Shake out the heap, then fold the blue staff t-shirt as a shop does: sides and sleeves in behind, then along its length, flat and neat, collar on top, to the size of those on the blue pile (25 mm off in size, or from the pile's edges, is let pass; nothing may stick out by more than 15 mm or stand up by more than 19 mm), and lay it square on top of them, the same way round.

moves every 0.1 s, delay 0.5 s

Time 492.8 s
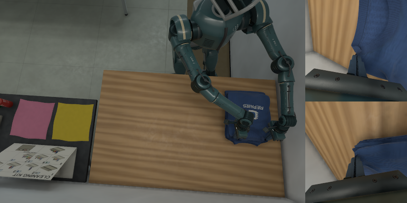C577 R627790260508591459509540591002e563729327 L679791256501591459508541591003e675732353

R499501499
hold
hold
hold
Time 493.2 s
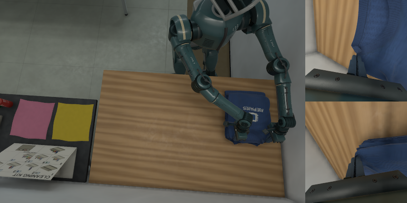C577 R627791257509589456509543590002e564729327 L678792253501590456508544589003e670734352

hold
hold
L500499499
hold
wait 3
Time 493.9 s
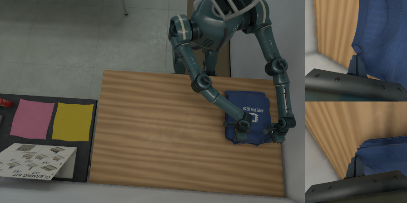C577 R627791256509589455509544589002e564730327 L678792252501589455507545589003e668734351

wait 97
R500501498498500500500 L500501498498500500500
R500502496497500500500 L500502496497500500500
R499504493496500499500 L500504495496500500500
R499505492495500499500 L499505493494500500500
R499505491494500499500 L500505493494500499500
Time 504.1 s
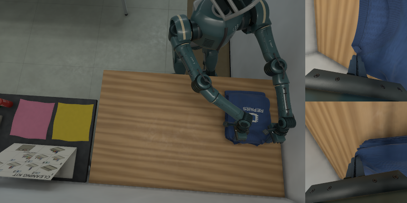C577 R627791256509589455509544589002e564730327 L678791252501589455507545589003e667734351

R499505492494500499500 L500505493494500499500
R499504493495500499500 L499504494495500500500
R499503495496500499500 L499503495496500500500
hold
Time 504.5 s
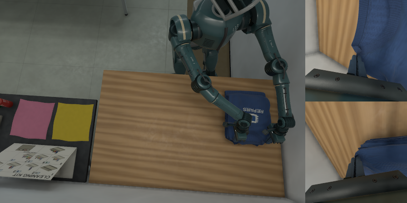C577 R627792254509587452509547588002e564730327 L678792251501587452508548587003e669735351

hold
hold
hold
R500500499
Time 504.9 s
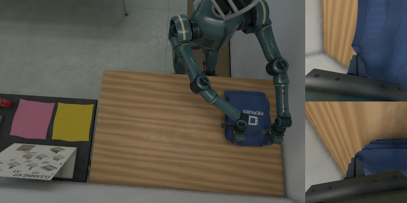C577 R626794251511583445510554584002e563732326 L678794248502583444508555583003e671737353

hold
hold
hold
hold
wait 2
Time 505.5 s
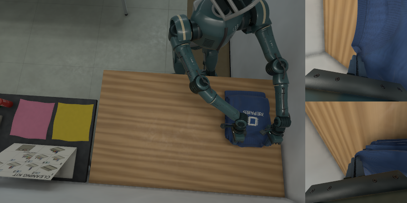C577 R626794251511582444510555583002e562732326 L678795247502582443508557582003e671737353

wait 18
R500499498498500500540 L500499498499500500540
R500497496497500499540 L500497496497500500540
R500495493495500499536 L499495493495500500540
R501494492494500499500 L500494492494500500500
R501494494495500499500 L500495493494500500500
R500496495496500499500 L500497495496500500500
R500498497 L500498497498500500500
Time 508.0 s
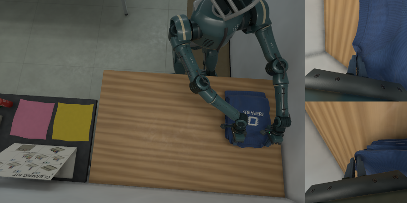C577 R626794250511581442510557582012e562732326 L678794247502581442508558581009e671737353

hold
hold
hold
hold
